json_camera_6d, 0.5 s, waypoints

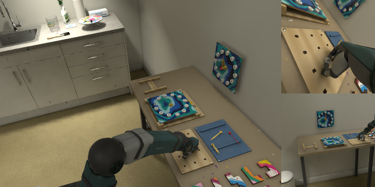R 238 293 1024, 9 79 61, 74 -46 49, 11, tips 17 28 107, 18 64 108, 6 43 75. Base. Camera 872, -9 -79 -61
{"arm": {"position": [0.238, 0.293, 1.024], "rotation": [-0.670, -0.405, 0.621, 0.737, -0.462, 0.494], "gripper": 0.011, "thumb": [0.017, 0.028, 0.107], "index": [0.018, 0.064, 0.108], "middle": [0.006, 0.043, 0.075]}, "base": [0.000, 0.000, 0.000]}

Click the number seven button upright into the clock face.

{"arm": {"position": [0.238, 0.293, 1.024], "rotation": [-0.679, -0.400, 0.615, 0.728, -0.469, 0.499], "gripper": 0.008, "thumb": [0.018, 0.030, 0.106], "index": [0.018, 0.061, 0.108], "middle": [0.006, 0.044, 0.071]}, "base": [0.000, 0.000, -0.001]}
